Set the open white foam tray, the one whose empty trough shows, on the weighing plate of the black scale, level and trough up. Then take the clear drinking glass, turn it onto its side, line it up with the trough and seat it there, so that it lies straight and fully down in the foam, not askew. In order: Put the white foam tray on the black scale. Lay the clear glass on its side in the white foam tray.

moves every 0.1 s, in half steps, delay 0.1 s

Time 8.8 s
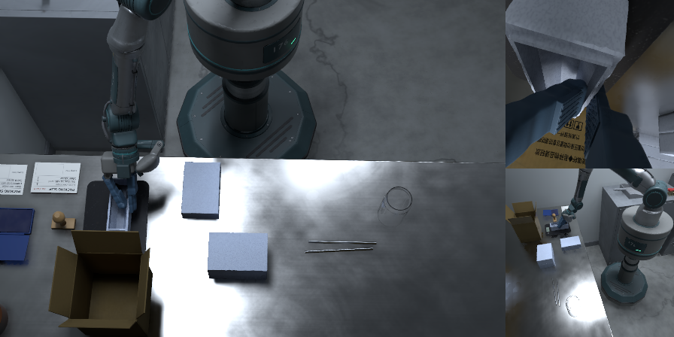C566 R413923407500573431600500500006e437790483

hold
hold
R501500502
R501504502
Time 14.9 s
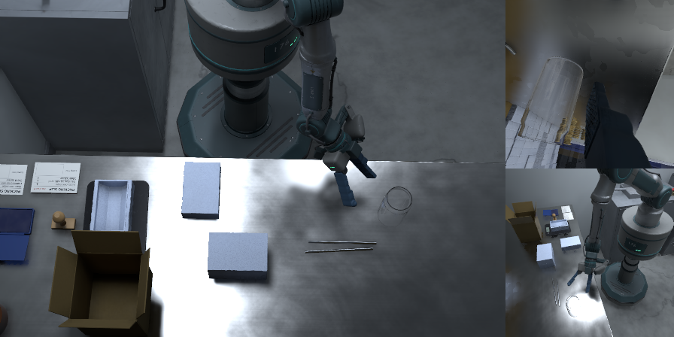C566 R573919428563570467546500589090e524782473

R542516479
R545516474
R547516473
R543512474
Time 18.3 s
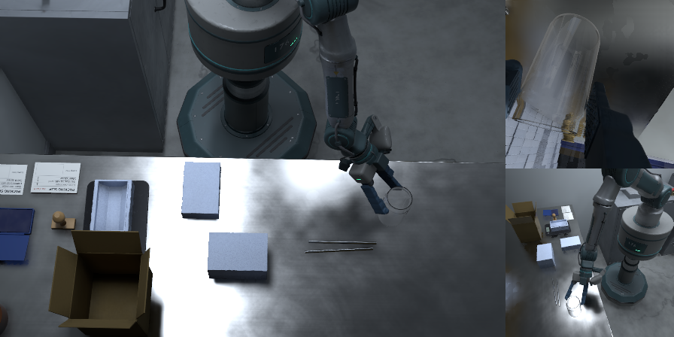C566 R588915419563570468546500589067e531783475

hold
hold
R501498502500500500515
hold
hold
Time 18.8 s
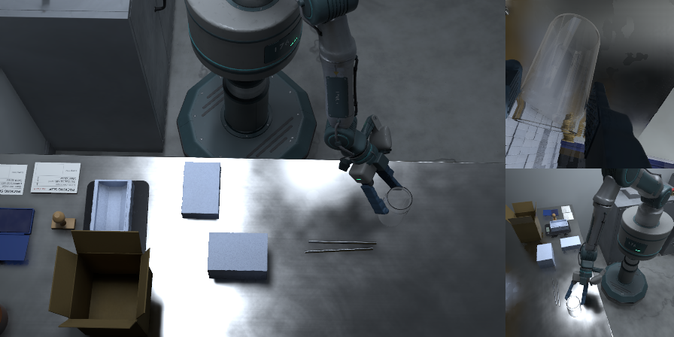C566 R588915419563570468546500589073e531783475

hold
R501508504
R502530506
R502544508
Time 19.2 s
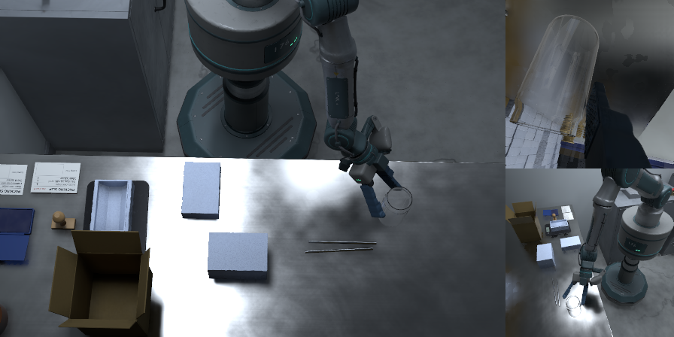C566 R589917419563570468546500589082e531784475

R502544506
R501530504498500501500
R499512502
hold
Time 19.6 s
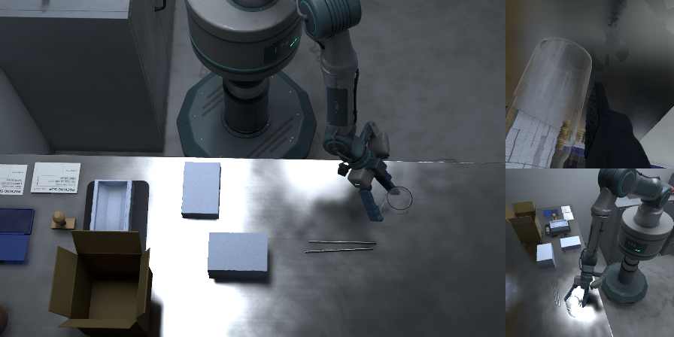C566 R589925419563570467546500589082e533791472

hold
R501498502500500500477
R501498502
hold
hold
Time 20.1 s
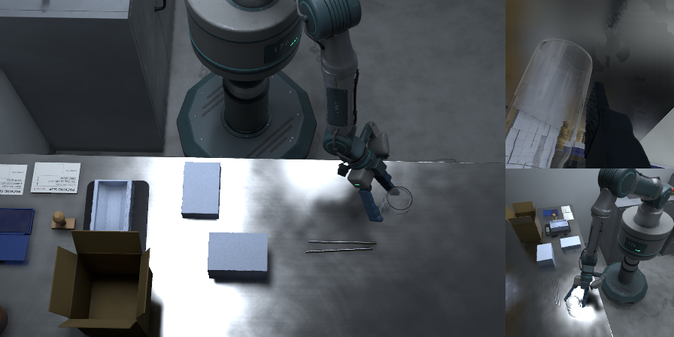C566 R589925419563570467546500589079e533791472

hold
hold
R501486504
R501468502500500500490
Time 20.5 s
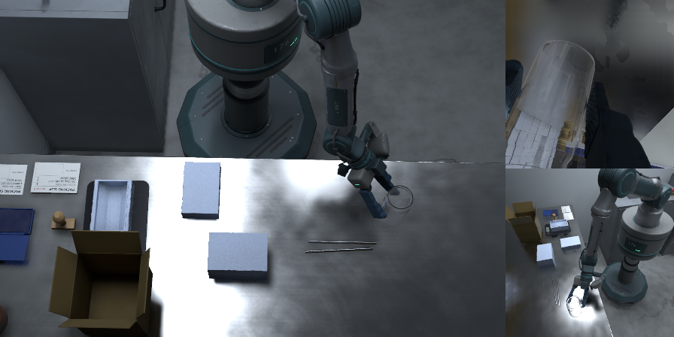C566 R589925419563570467546500589066e533791472

R501452502
R499446502
R501456502
R501476502
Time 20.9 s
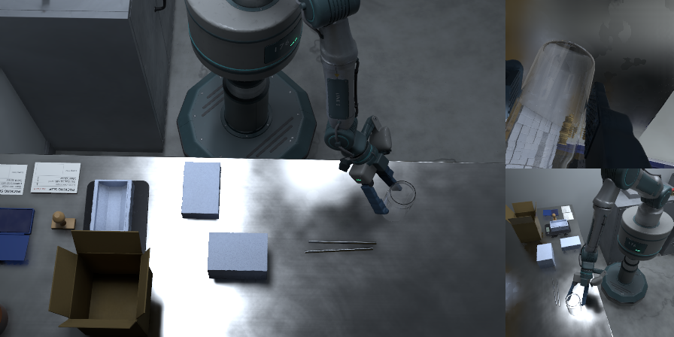C566 R589916419563571467546500589066e532785475

hold
hold
hold
R478482502498502501500
R457468501495500503500
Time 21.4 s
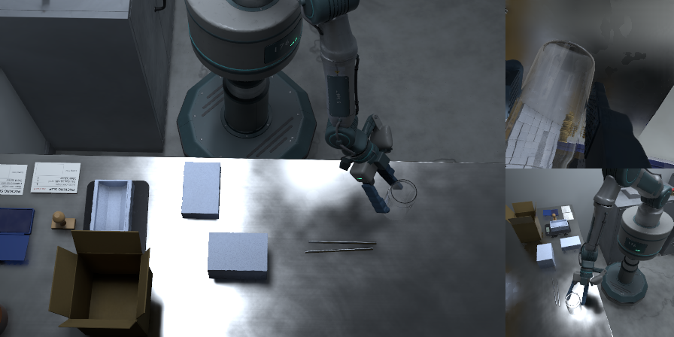C566 R589915419563571468546500589066e532783476

R436452500487494507500
R424448501481486513500
R416448501475482517500
R409452501474480517500
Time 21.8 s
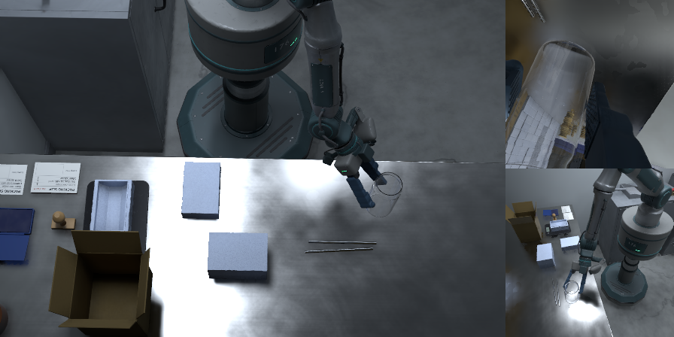C566 R575906419560571464540512591066e524774478

R405458500472480520500
R401464499473480522500
R397472500475480523500
R393478501476480525500
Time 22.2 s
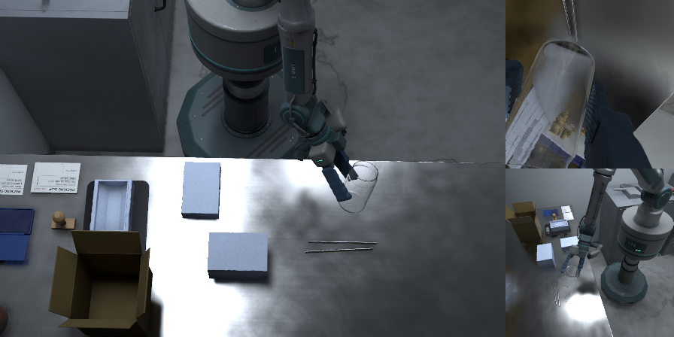C566 R555898419555572458523534591066e512765482

R388486500476482525500
R386492499477482525500
R384498499478480526500
R384498499479480528500
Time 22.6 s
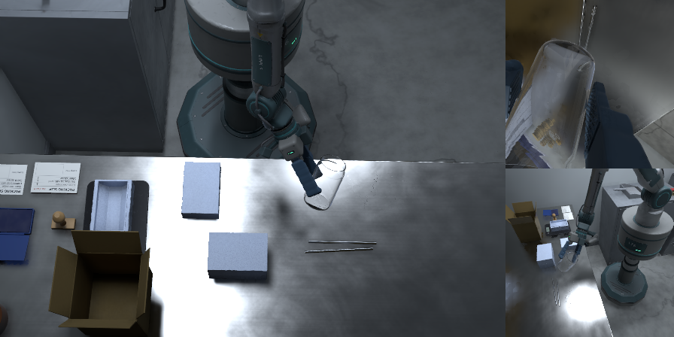C566 R531896419549574454503551586066e499761485

R386498501479482528500
R386496501479482528500
R386496501480482528500
R386498501480482528500
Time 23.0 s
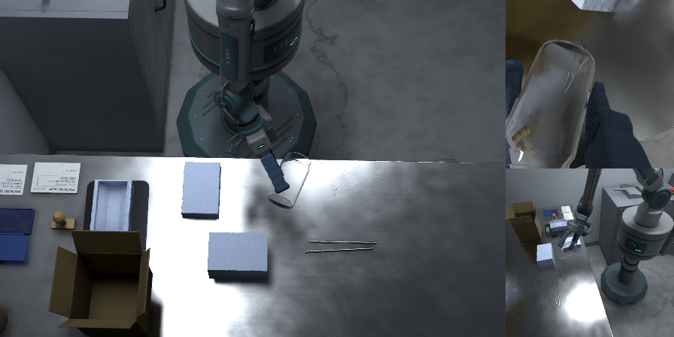C566 R507896419540576449480562576066e487759486

R388498498481482530500
R390498500483482529500
R390496500483482529500
R391496502483482531500
